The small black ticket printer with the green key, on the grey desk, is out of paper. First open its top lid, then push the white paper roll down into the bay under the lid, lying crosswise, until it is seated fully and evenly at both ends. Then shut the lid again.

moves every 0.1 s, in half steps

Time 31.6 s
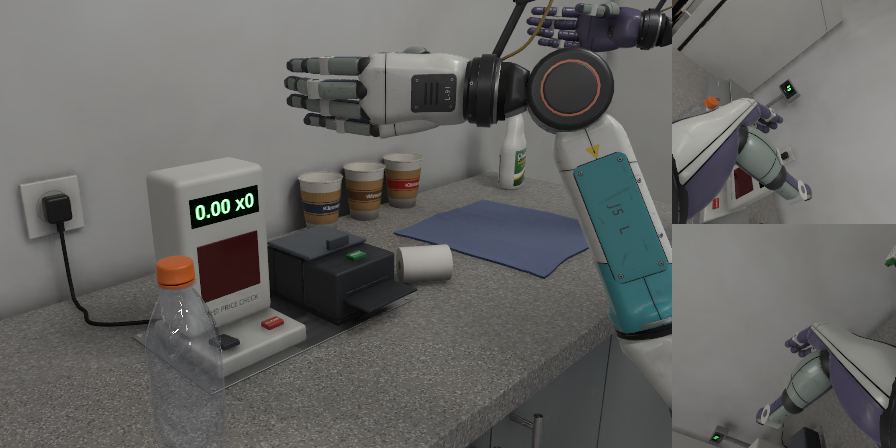C518 R588501523407486465464507593093t515490622i521603619m504605623r487605619l472601598e699562499 L498513414441494581581494558093t515510622i521397619m504395623r487394619l472398598e581586363

hold
L499508506496502501500t500496500i500503501m500504500r500504500l500502501
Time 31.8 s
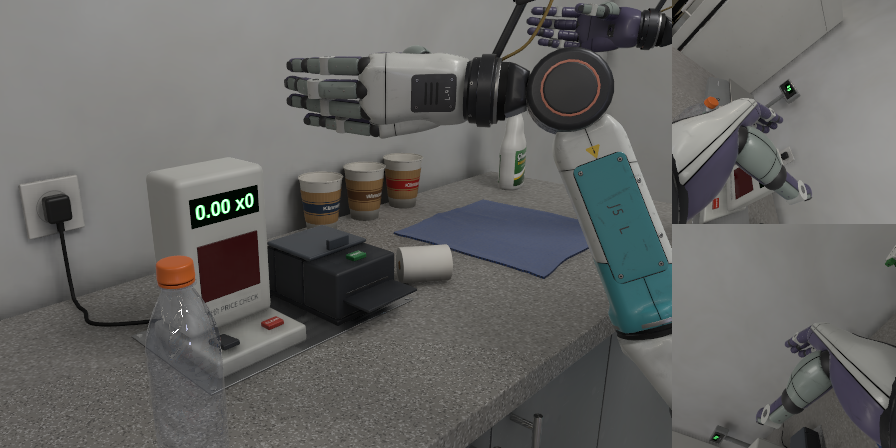C518 R588501523407486465464507593093t515490622i521603619m504605623r487605619l472601598e699562499 L498514414442494581581495558093t515510622i521397619m504395623r487395619l472399598e581586363

L500520516487506504500t500493500i500506502m500507500r500507500l500505503
L498534526481510505500t500490500i500509503m500510500r500510500l500507504
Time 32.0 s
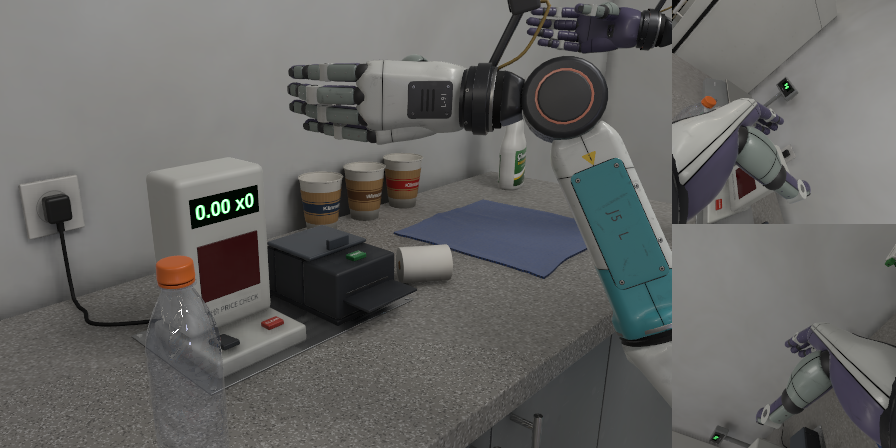C518 R588501523407486465464507593093t515490622i521603619m504605623r487605619l472601598e699562499 L498516416443497582582498557093t515506622i521399620m504398623r488398620l472400600e582586361

R500498498 L497544534475512509500t500489500i500510503m500511500r500511500l500506503
L499550538470514510500t500489500i500511502m500511500r500511500l501507503
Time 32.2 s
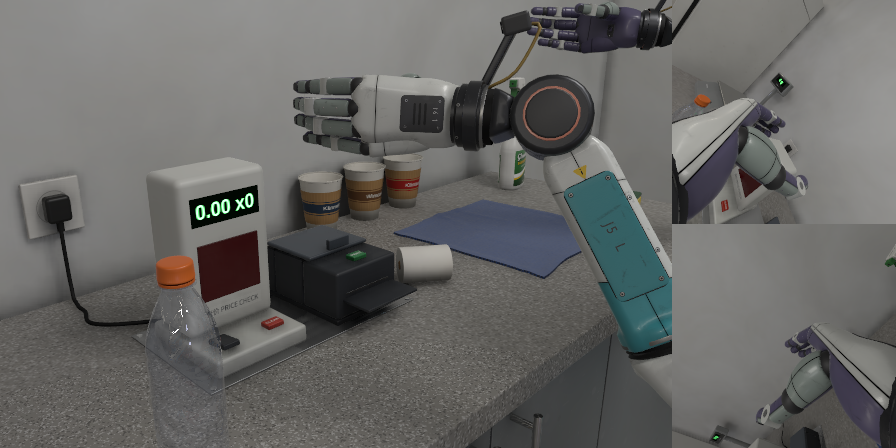C518 R588501523407486465464507593093t515490622i521603619m504605623r487605619l472601598e699563499 L498521419447503585585506553080t515500622i521405622m504405623r488405620l472405602e583586357

L499548538468516510500t500489500i500511501m500511500r500511500l501508503e493486447
L499544538468516510500t500490500i500511501m500511500r500511500l501509503e483482447
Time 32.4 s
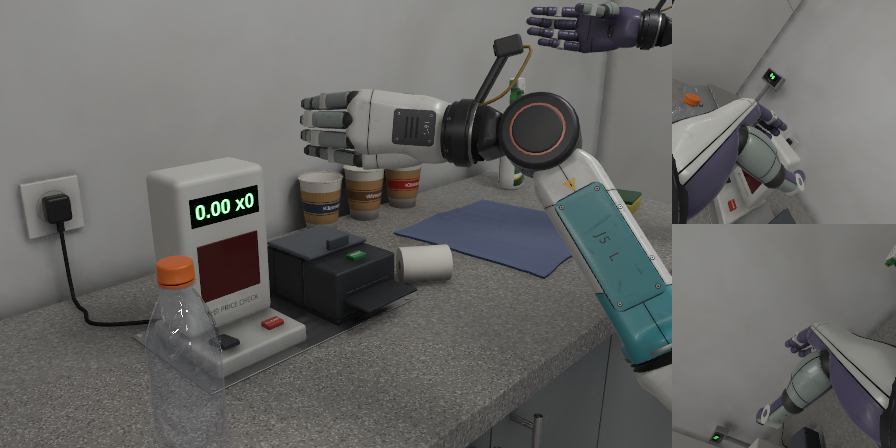C518 R588501523407485465464507593093t515490622i521603619m504605623r487605619l472601598e699562499 L498528425453513587588518544063t515492622i521414623m504414623r488413620l472411604e582584351

L497542536468514510500t500493500i500510500m500511500r500511500l500510503e480480457
L497540536468514510500t500494500i500511500m500511500r500511500l500509502e477480463
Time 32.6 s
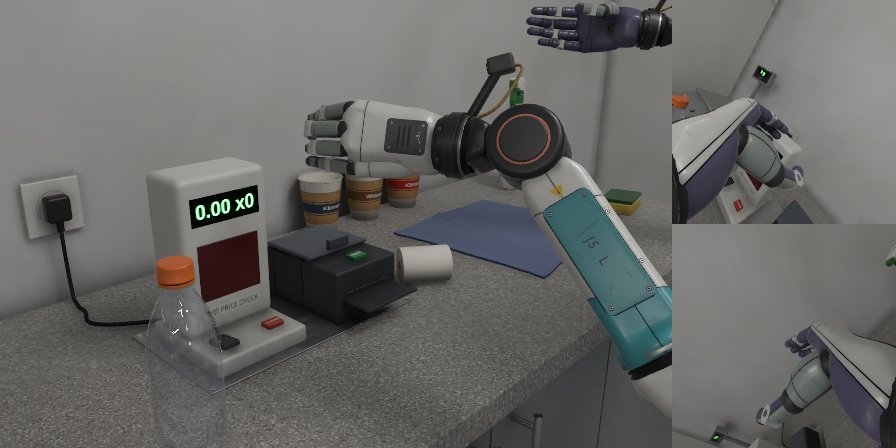C518 R588501523407486465464507593093t515490622i521603619m504605623r487605619l472601598e699562499 L498533429457522587589527537052t515487622i521421623m504420623r488420620l472417606e580582347

L499538536470516510500t500495500i500509500m500505500r500505500l500509502e471476464
L499538534470516510500t500494500i500504500m500505500r500505500l500503501
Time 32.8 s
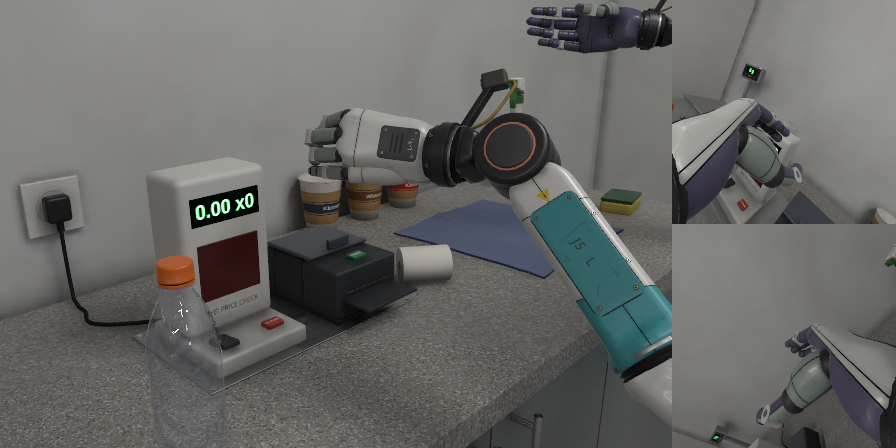C518 R588501523407486465464507593093t515490622i521603619m504605623r487605619l472601598e699563499 L498538433461531587590534528043t515484622i521427623m504425623r488424620l472422607e577580343

L498534532468516510500t500493500i500502500m500503500l500502500
L498532532468516510500t500500499i500503500l500503500
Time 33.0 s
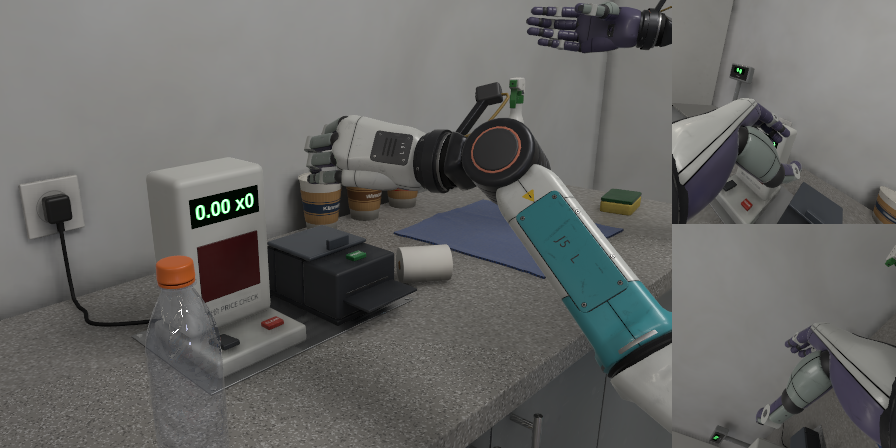C518 R588501523407486465464507593093t515490622i521603619m504605623r487605619l472601598e699563499 L498542437465540585590540518038t515480622i521427623m504427623r488426620l472423607e573576340

L500530532470514510500t501490497i500509499m500505499
L500528532470514510500t500501500i500501500m500501500
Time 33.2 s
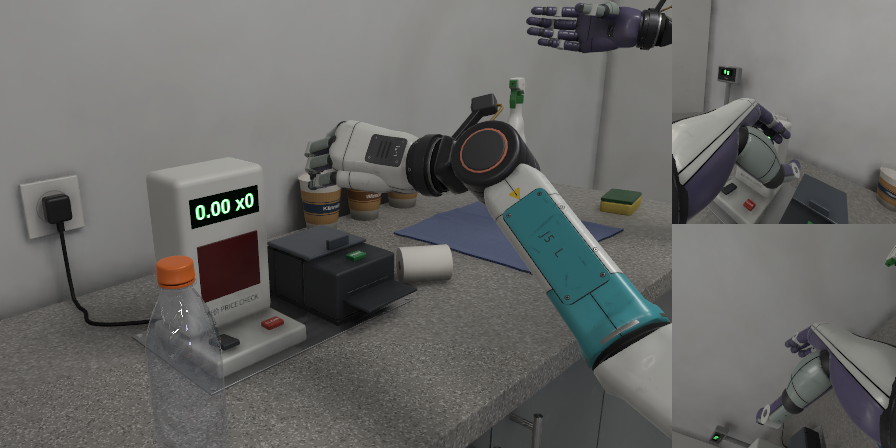C518 R588501523407486465464507593093t515490622i521603619m504605623r487605619l472601598e699563499 L498545440467546582589544511035t515479621i521430623m504428623r488427620l472425607e569573338

L498528532468516510500t500498501i500498500
L498528530468516510500l501502501
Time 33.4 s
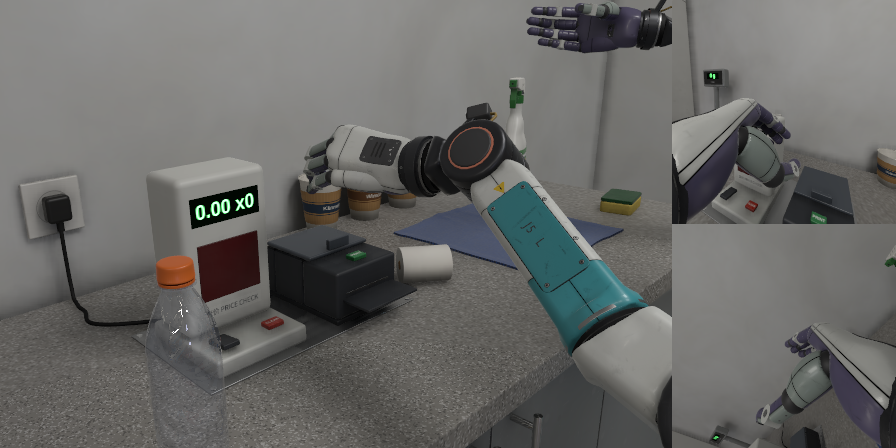C518 R588501523407486465464507593093t515490622i521603619m504605623r487605619l472601598e699563499 L497550444470557577587550497034t515478622i521429623m504429623r488427620l472425607e564569337

L500526530468514510500m500499500
L500524530468514510500l500501500e454458500
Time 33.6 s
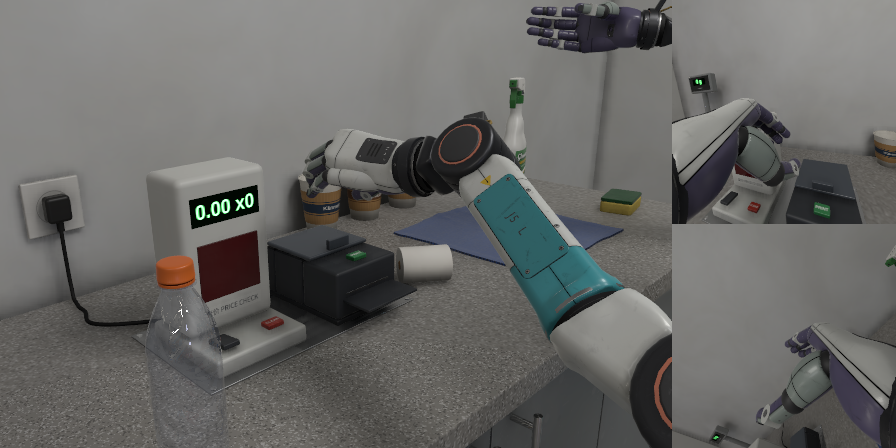C518 R588501523407486465464507593093t515490622i521603619m504605623r487605619l472601598e699563499 L498553448472564571584552486034t516478622i521428623m504428623r488427620l473427608e559565337

L500522530470516510500l500499500e453456502
L498522528470516510500
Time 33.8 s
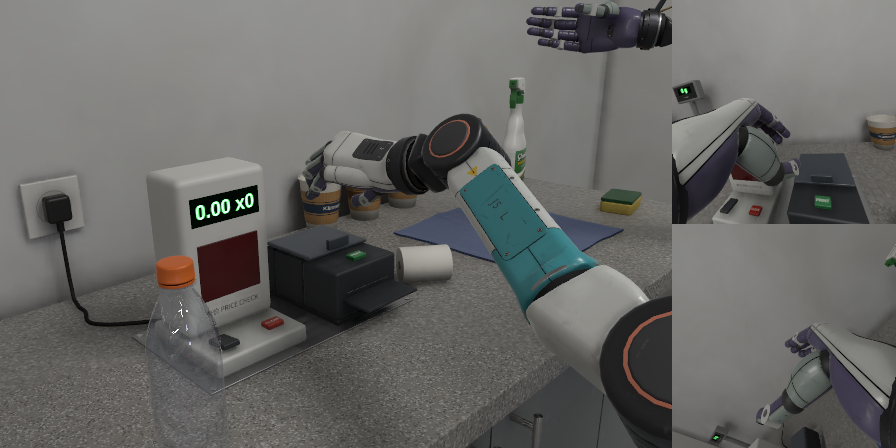C518 R588501523407486465464507593093t515490622i521603619m504605623r487605619l472601598e699563499 L497556451473571565581553475034t516477622i521428623m504428623r488427620l473426608e554560337

L498522526468514510500l500499500
L500518528468514510500
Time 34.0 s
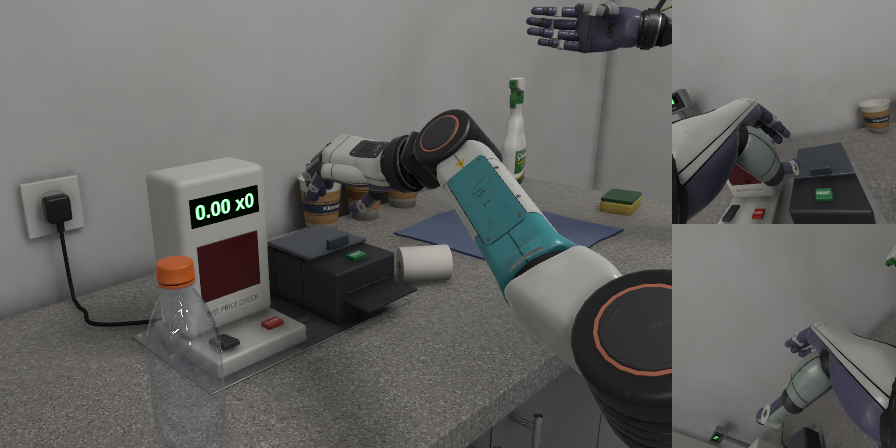C518 R588501523407486465464507593093t515490622i521603619m504605623r487605619l472601598e699563500 L497558453473576559578553467034t516477622i521428623m504428623r488427620l473426608e549557339

L500518528470516510500
L500518526470516510500
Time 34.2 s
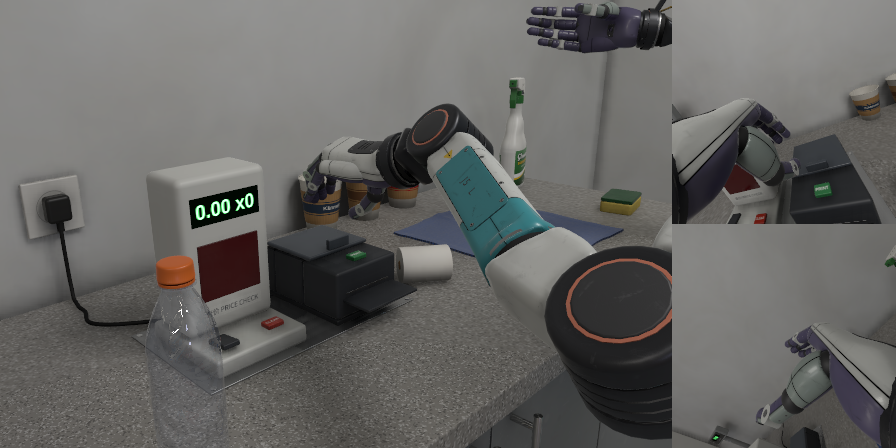C518 R588501523407486465464507593093t515490622i521603619m504605623r487605619l472601598e699563500 L497561457474583549573551454034t516477622i521428623m504428623r488427620l473426608e546554342

L501516524468514510500
R502498498 L501514522473514508500
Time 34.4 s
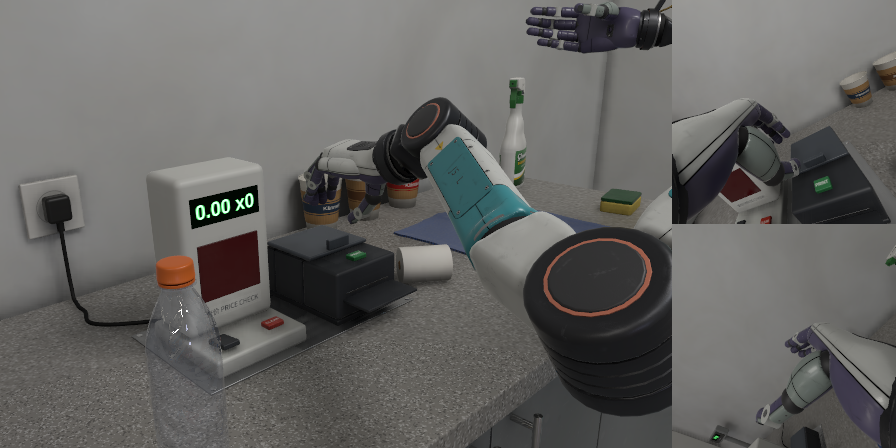C518 R588501522407486465464507593093t515490622i521603619m504605623r487605619l472601598e699563500 L497563459472587540568547444034t516477622i521428623m504428623r488427620l473426608e543551345

L501512520477512507500
L502510516483508506500
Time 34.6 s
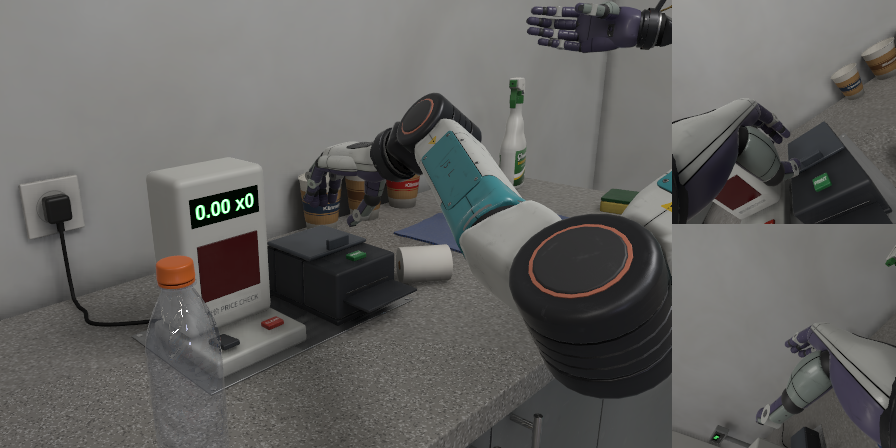C518 R588501523407485465464507593093t515490622i521603619m504605623r487605619l472601598e699563500 L497564460472589535565545439034t516477622i521428623m504428623r488427620l473426608e541550348

L502506514487506504500
L501502508492504503500
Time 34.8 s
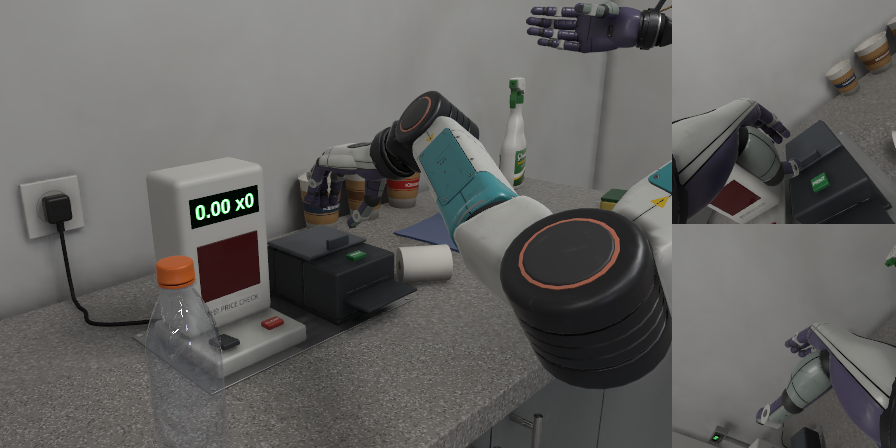C518 R588501523407485465464507593093t515490622i521603619m504605623r487605619l472601598e699563500 L497565462471591531562542434034t516477622i521428623m504428623r488427620l473426608e540550350

hold
hold
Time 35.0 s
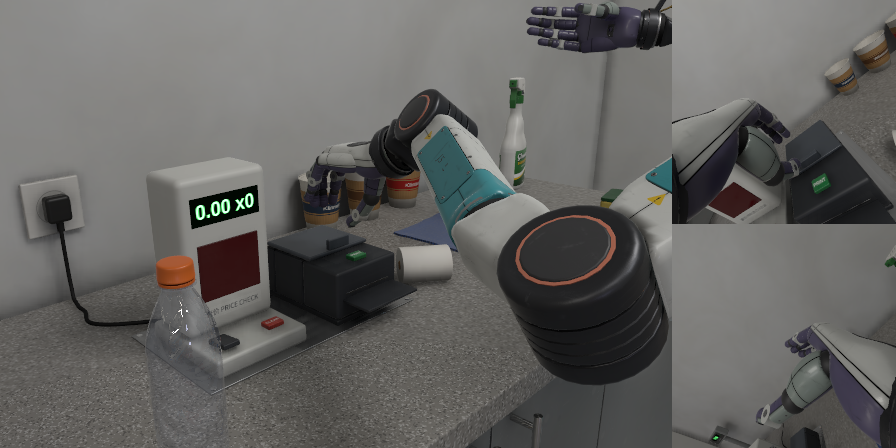C518 R588501523407486466464507593093t515490622i521603619m504605623r487605619l472601598e699563500 L497565462471591530562542434034t516477622i521428623m504428623r488427620l473426608e540549351

hold
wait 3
L501500494
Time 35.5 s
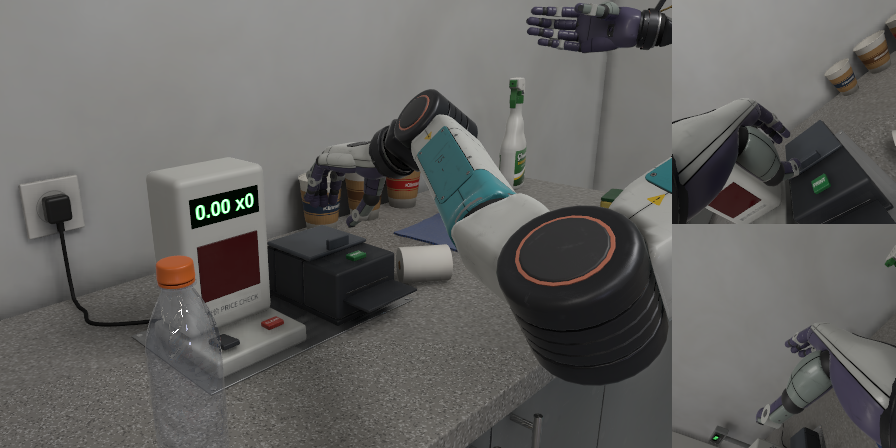C518 R588501523407486466464507593093t515490622i521603619m504605623r487605619l472601598e699563500 L497565462471591531562542434034t516477622i521428623m504428623r488427620l473426608e540549351

hold
L502498498
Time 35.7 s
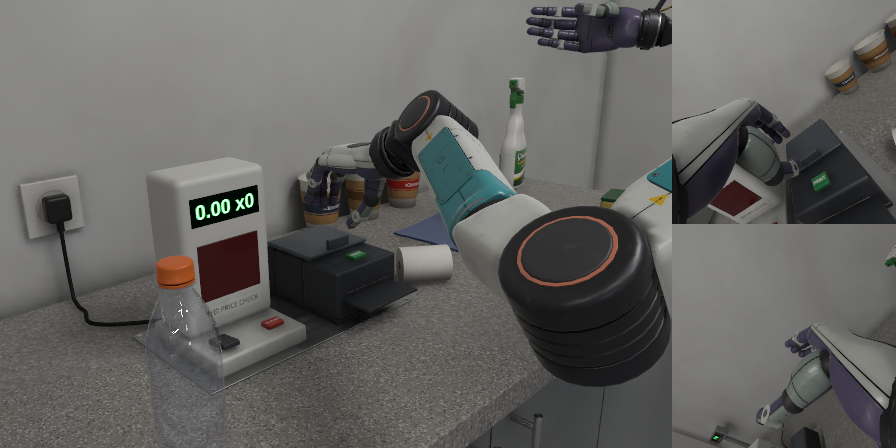C518 R588501523407486465464507593093t515490622i521603619m504605623r487605619l472601598e699563500 L497565462471591530562542434034t516477622i521428623m504428623r488427620l473426608e540549351

hold
hold
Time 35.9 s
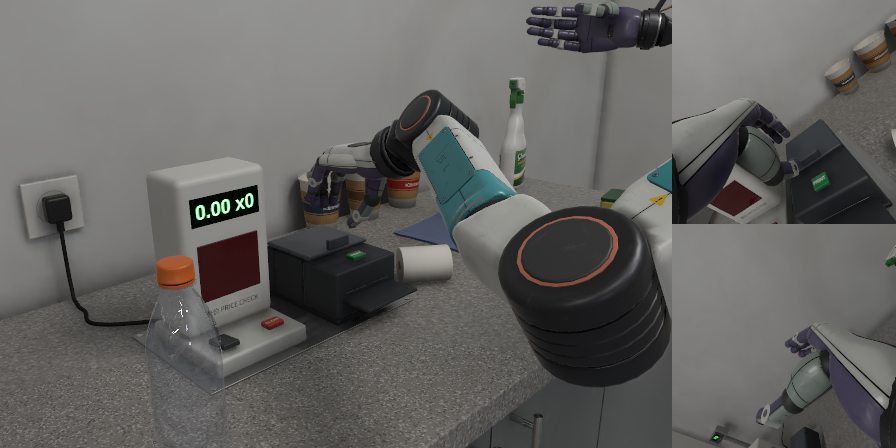C518 R588501523407486465464507593093t515490622i521603619m504605623r487605619l472601598e699563500 L497565462471591530562542434034t516477622i521428623m504428623r488427620l473426608e540549351

L499510504
L497522510
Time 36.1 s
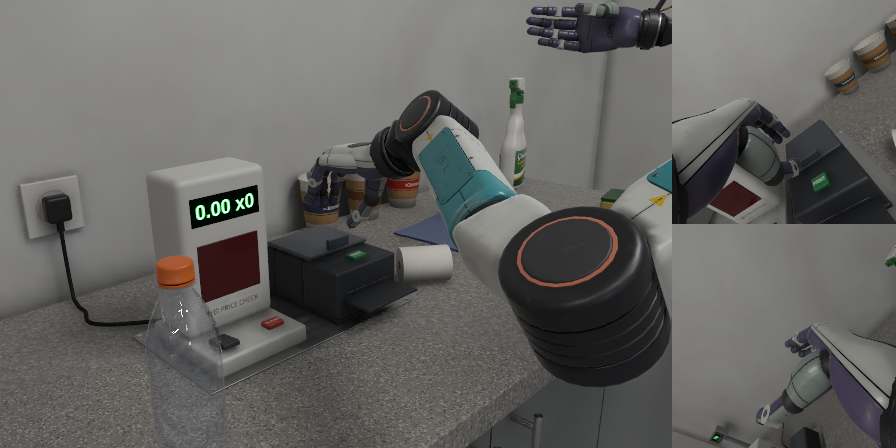C518 R588501523407486465464507593093t515490622i521603619m504605623r487605619l472601598e699563500 L497565462471591531562542434034t516477622i521428623m504428623r488427620l473426608e540550351

L496530514
L496530516
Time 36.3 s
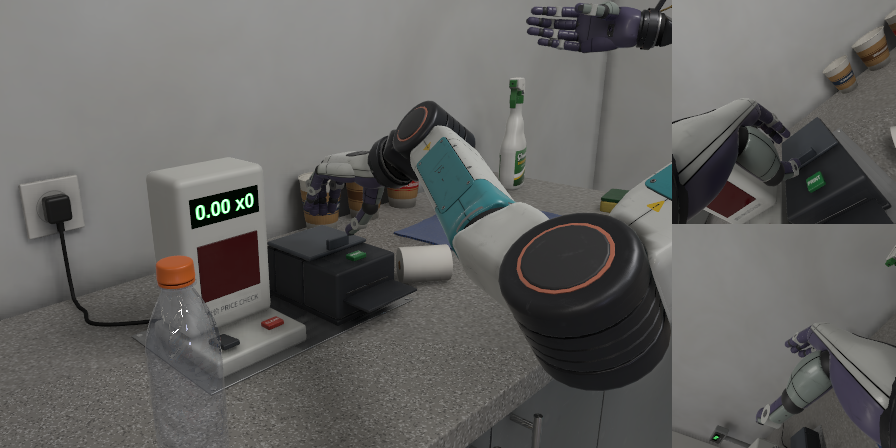C518 R588501523407486465464507593093t515490622i521603619m504605623r487605619l472601598e699563500 L497570464471591530562542434034t516477622i521428623m504428623r488427620l473426608e541551352

L494528513
L492522511
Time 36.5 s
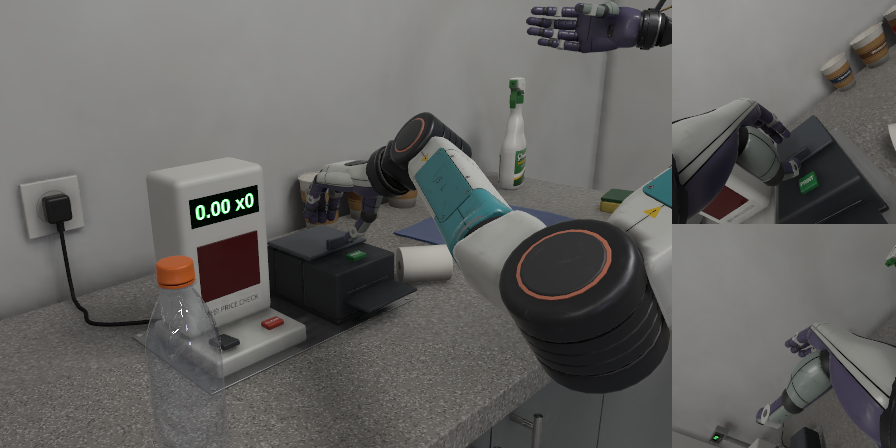C518 R588501523407486465464507593093t515490622i521603619m504605623r487605619l472601598e699563500 L496573465471591530562542434034t516477622i521428623m504428623r488427620l473426608e542553354

L494516511
L493508509
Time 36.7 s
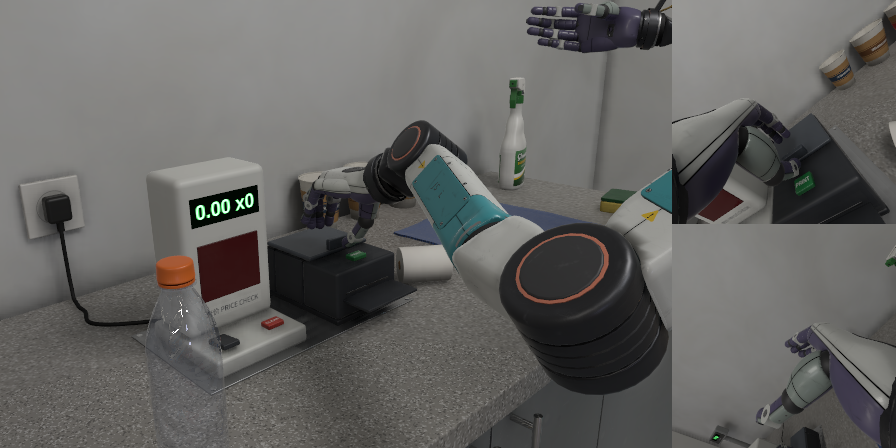C518 R588501523407486465464507593093t515490622i521603619m504605623r487605619l472601598e699563500 L495575467471591530562542434034t516477622i521428623m504428623r488427620l473426608e542554356

L490502511
L488498513
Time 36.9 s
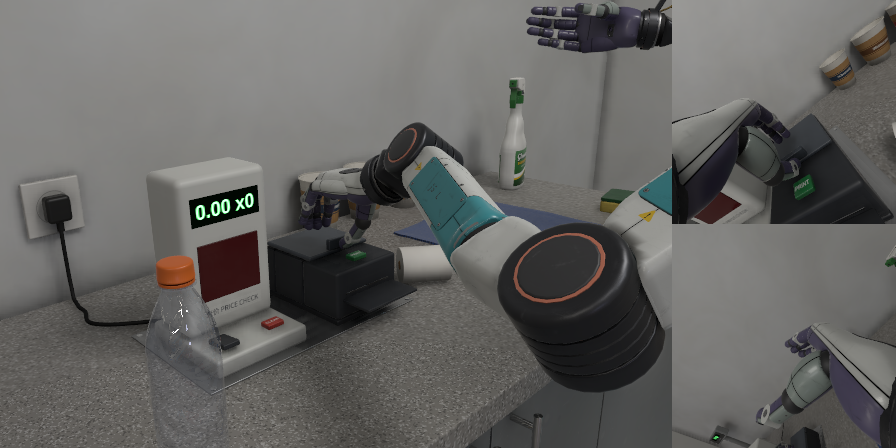C518 R588501523407486465464507593093t515490622i521603619m504605623r487605619l472601598e699563500 L494575468471591531562542434034t516477622i521428623m504428623r488427620l473426608e542554357

L491492509
L493482505t500497499
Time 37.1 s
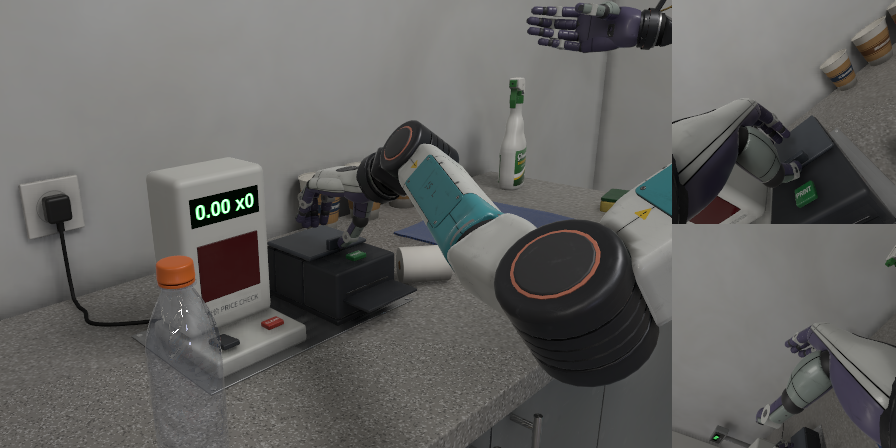C518 R588501523407485465464507593093t515490622i521603619m504605623r487605619l472601598e699563500 L493575469471591530562542434039t515482623i521428623m504428623r488427620l473426608e541554358

L493468507t500494499e489484507
L491454509t500491498e484478512
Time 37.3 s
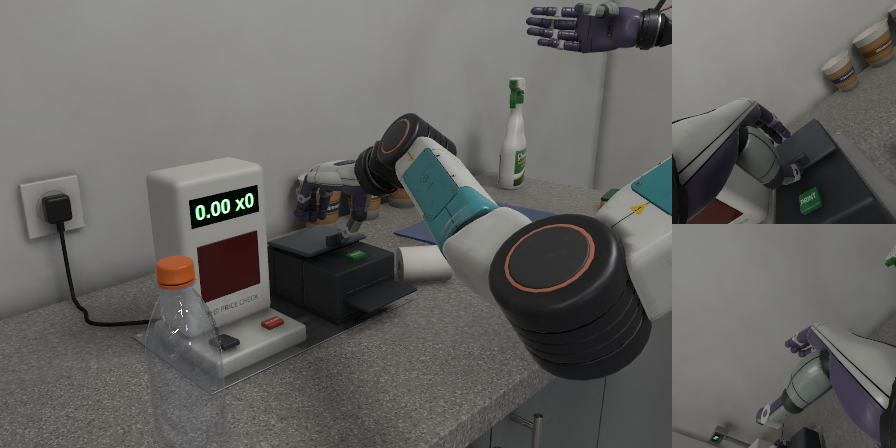C518 R588501523407486465464507593093t515490622i521603619m504605623r487605619l472601598e699562499 L493573470471591530562542434041t515484623i521428623m504428623r488427620l473426608e540552359

L486448514t500489498e485480518
R498500502 L479448519502500502500t501490498e487482524
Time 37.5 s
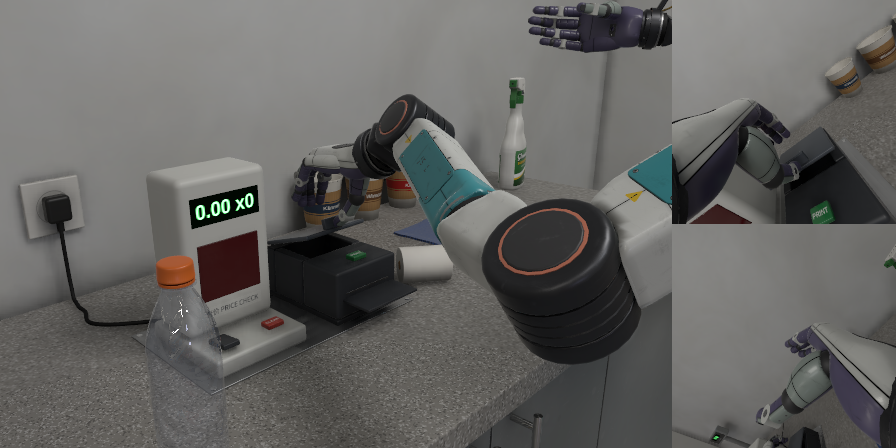C518 R588501523407485466464507593093t515490622i521603619m504605623r487605619l472601598e699562499 L492566471471591530562542434038t514481622i521428623m504428623r488427620l473426608e539550361

R498500502 L472448524506500503500t501491499e488484529
L468454530505498505500t501490499e489486535
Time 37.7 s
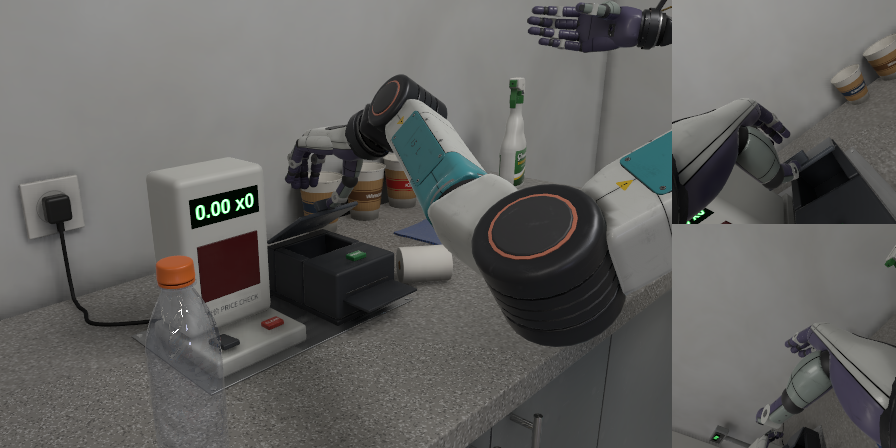C518 R588501523407485465464507593093t515490622i521603619m504605623r487605619l472601598e699562499 L489560474470590532562544434036t514479622i521428623m504428623r488427620l473426608e537548364

L463462537507498507500t501491499
L458472541507500507500t501493499
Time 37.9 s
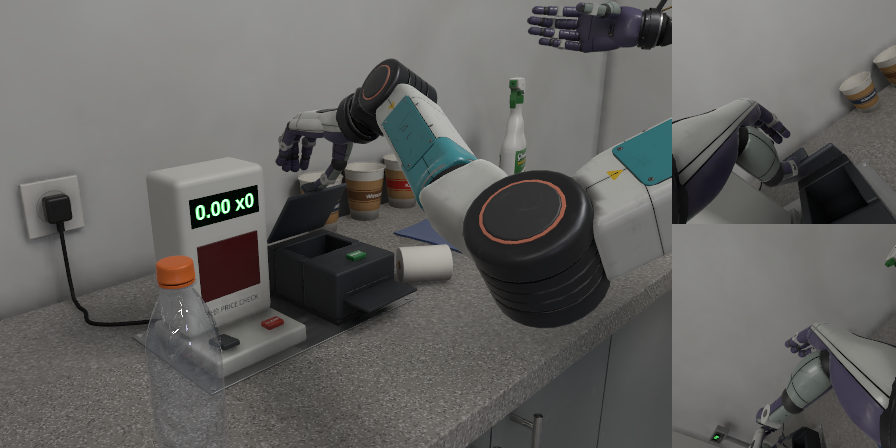C518 R588501523407485465464507593093t515490622i521603619m504605623r487605619l472601598e699562499 L485554477468589534561547436030t515473621i521428623m504428623r488427620l473426608e536546369

L458484543505500507500
L462490543505500507500t500501501
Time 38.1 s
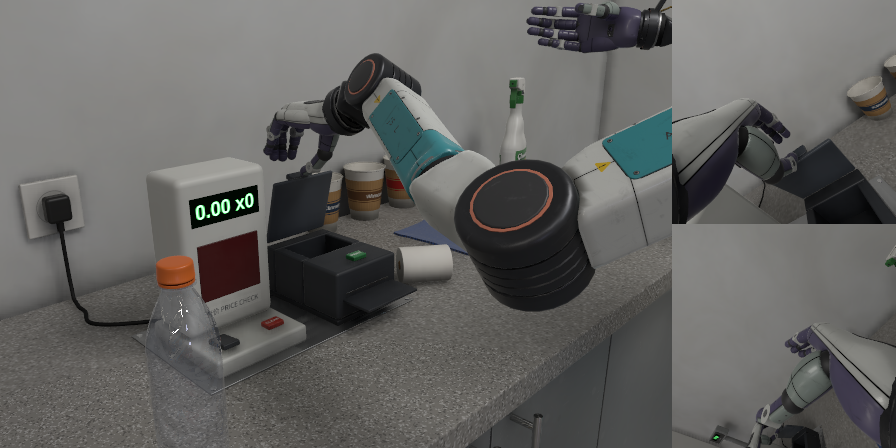C518 R588501523407486465464507593093t515490622i521603619m504605623r487605619l472601598e699562500 L480552482466587535560549437026t516469620i521428623m504428623r488427620l473426608e536545374

L465494538507500505500t500504502
L469498532505500505500t500505502
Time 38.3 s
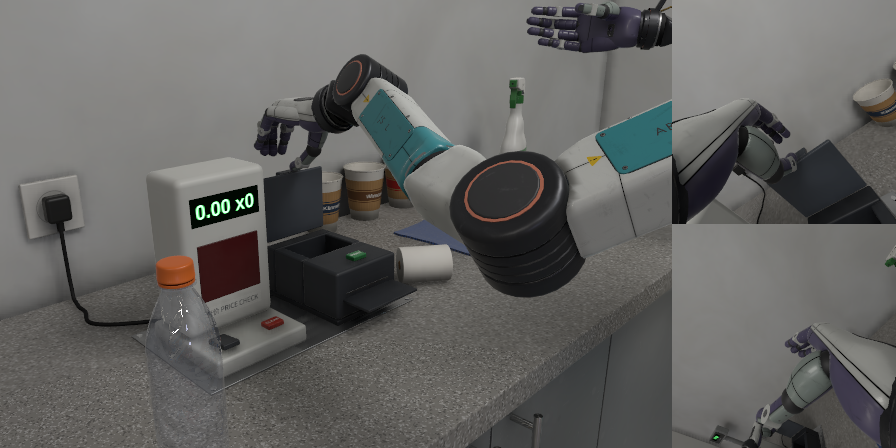C518 R588501523407486465464507593093t515490622i521603619m504605623r487605619l472601598e699562500 L476552487465586537559551438027t516470621i521428623m504428623r488427620l473426608e536545379

R500500498 L474500525t500506502
L481502518t500506501
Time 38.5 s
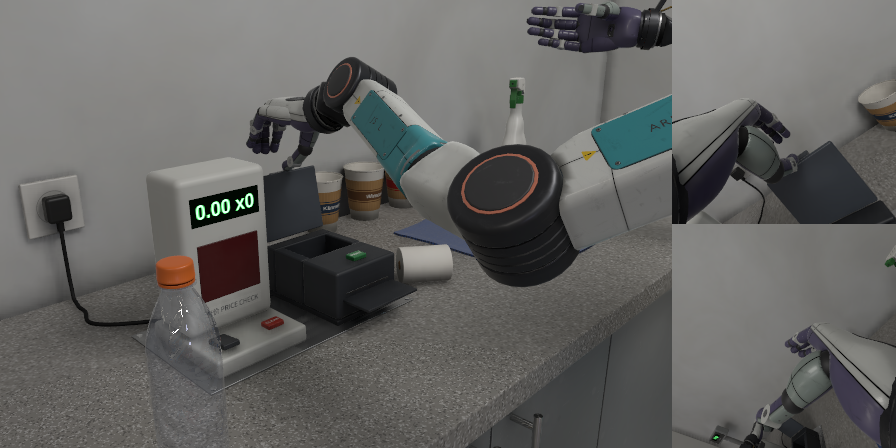C518 R588501523407486465464507593093t515490622i521603619m504605623r487605619l472601598e699562499 L473552490464585538559552438029t516472622i521428623m504428623r488427620l473426608e536544382

L491502509t499507501
hold
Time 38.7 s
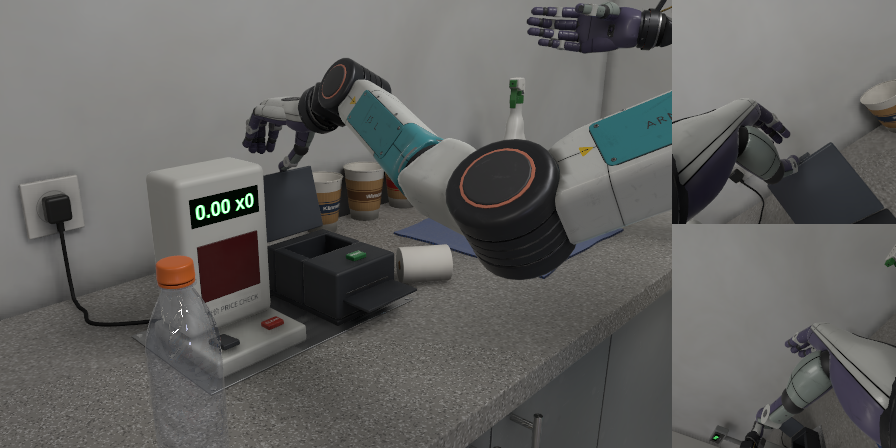C518 R588501523407486465464507593093t515490622i521603619m504605623r487605619l472601598e699563499 L472552491464585538558553438030t516473622i521428623m504428623r488427620l473426608e536543384

Lt499507501
hold
L500500500t499508501i500499500m500499500l500499500
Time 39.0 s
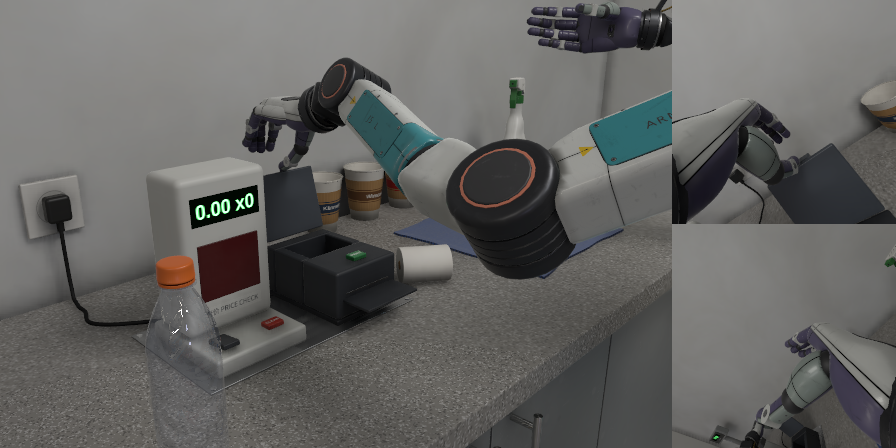C518 R588501523407486465464507593093t515490622i521603619m504605623r487605619l472601598e699563499 L472552491464585538558553438031t516474622i521428623m504428623r488427620l473426608e536543384

L499486506500502500500t499513500i500495500m500496500r500496500l500496499
L507474509500506500500t499517500i500492500m500492500r500493500l500492499
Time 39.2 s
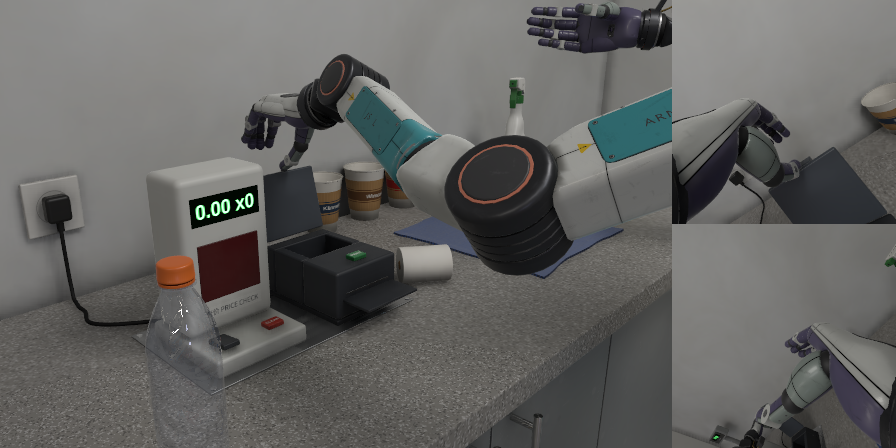C518 R588501523407486465464507593093t515490622i521603619m504605623r487605619l472601598e699563499 L472550492464585539558553438042t515482622i521425623m504426623r488425620l473423607e536543385

L544482500498516498500t499515499i500490500m500490500r500490500l500492498
L584500487496526497500t500508500i500489500m500489500r500489500l500492498
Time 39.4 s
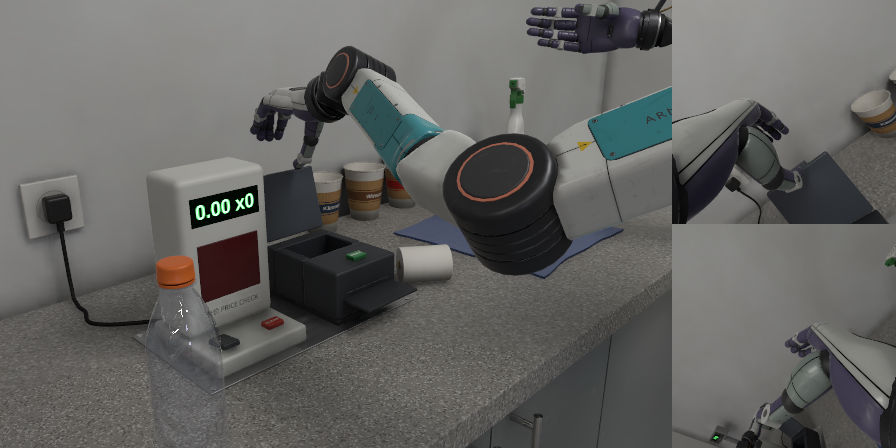C518 R588501523407485465464507593093t515490622i521603619m504605623r487605619l472601598e699563499 L479549492468586540553552433058t515492622i521419623m504419623r488419620l473418606e535542383

L599518481496530497500t500506500i500489500m500489500r500489500l500492498e496508439
L599530481495530495500t501506500i500489499m500489500r500489500l500492497
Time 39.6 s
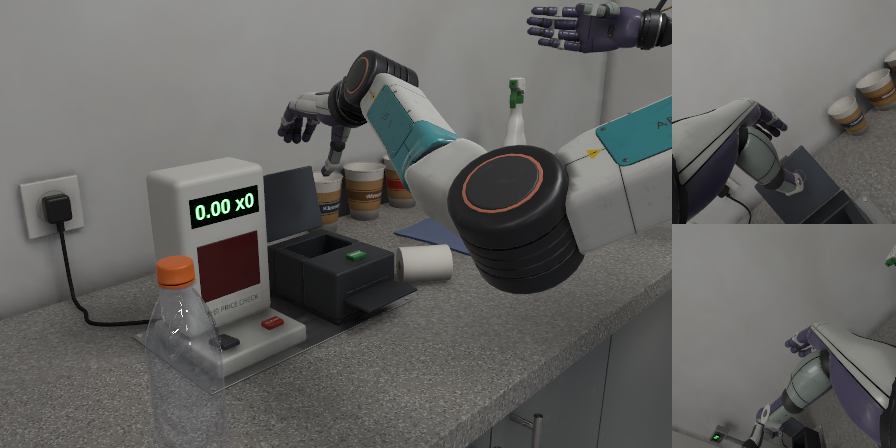C518 R588501523407485465464507593093t515490622i521603619m504605623r487605619l472601598e699563499 L487550490472586542547551428065t515493622i521413623m504414623r488413620l473414605e535543376

L597538483495530495500t500509500i500490498m500489500r500489500l500492497
L597546485495530495500t500509500i500491498m500490500r500490500l500492497
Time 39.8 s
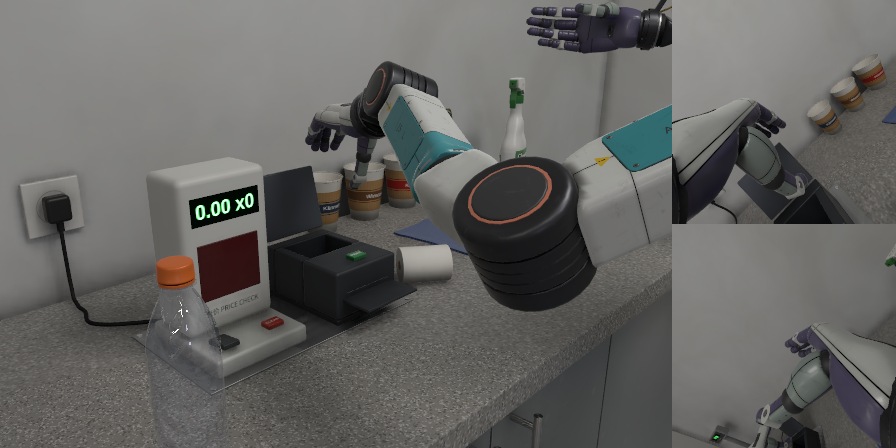C518 R588501523407485465464507593093t515490622i521603619m504605623r487605619l472601598e699563499 L498555489478587543540548422076t515498622i521407622m504407623r487407620l473409604e535544371

L593550482494530497500t500506500m500494500l499493497
L591554484494530497500
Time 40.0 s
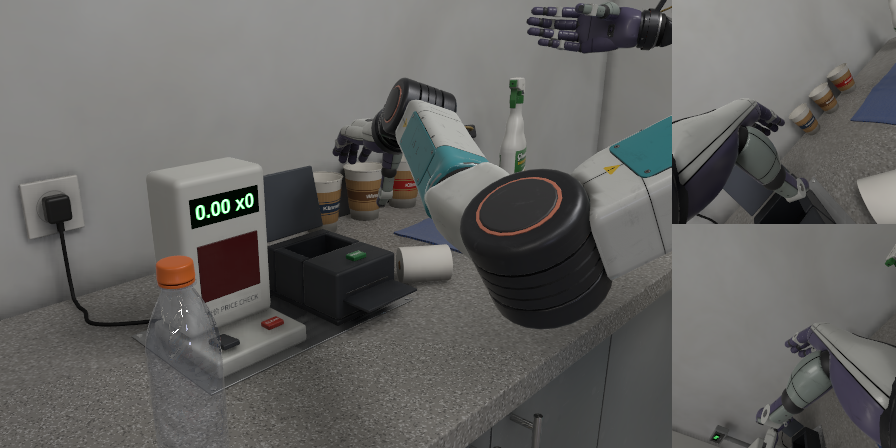C518 R588501523407485465464507593093t515490622i521603619m504605623r487605619l472601598e699563499 L511562486484589543529546416087t515503622i521402621m504401623r487400620l472404601e536546366

L587558486494526497500
L583562485496524497500
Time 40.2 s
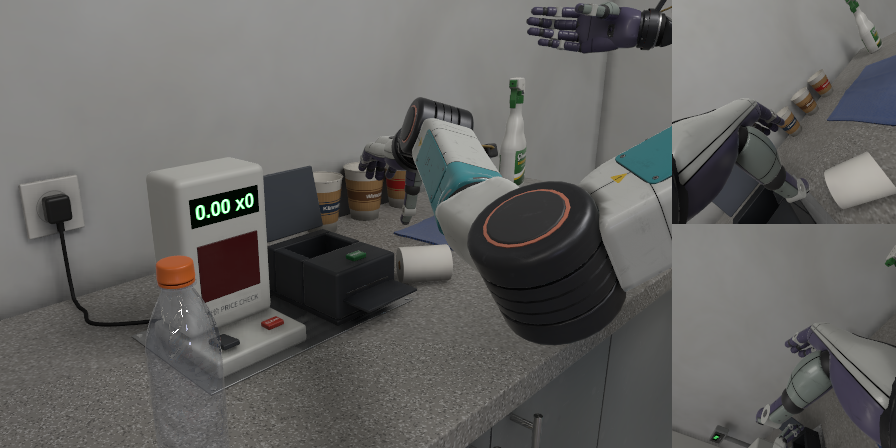C518 R588501523407486465464507593093t515490622i521603619m504605623r487605619l472601598e699562499 L519567485488590543523544413087t515504622i521402621m504401623r487400620l472403601e537548363

L568558487496520497500
L552550491496514497500
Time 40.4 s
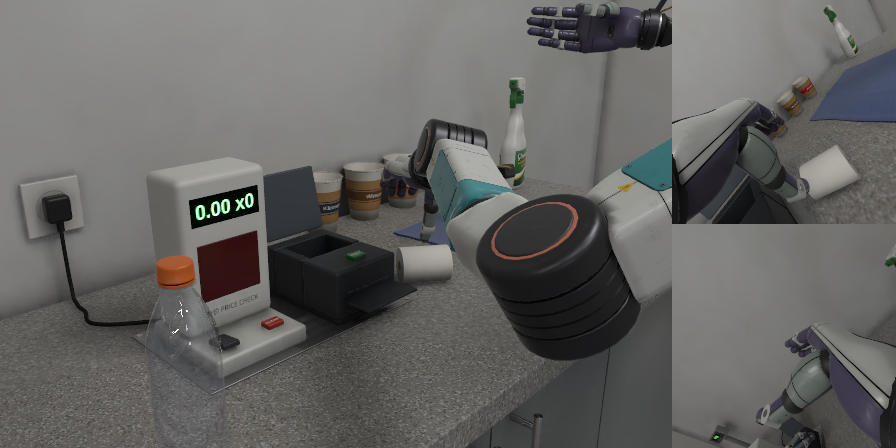C518 R588501523407486465464507593093t515490622i521603619m504605623r487605619l472601598e699563499 L528575483492590542515543411087t515504622i521401621m504401623r487400620l472403601e538549360

L537536495498510498500
L525526495500508500500
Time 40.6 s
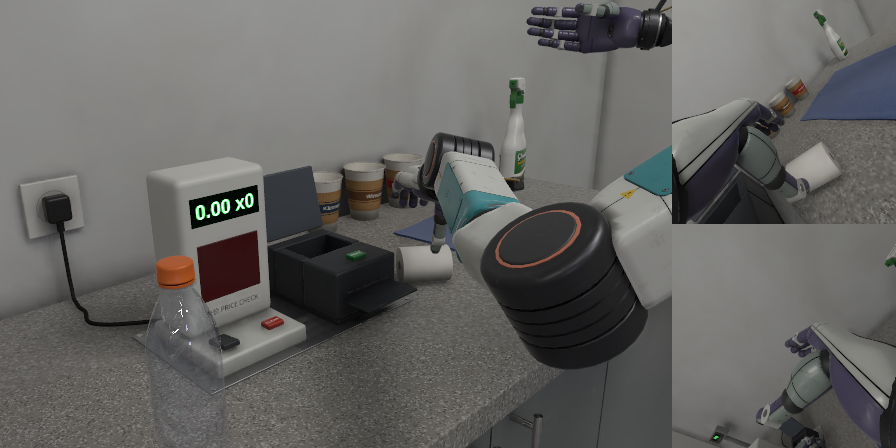C518 R588501523407486465464507593093t515490622i521603619m504605623r487605619l472601598e699563499 L532578483494591542512543410087t515504622i521401621m504401623r487400620l472403601e539551359

L512514498500504500500
hold
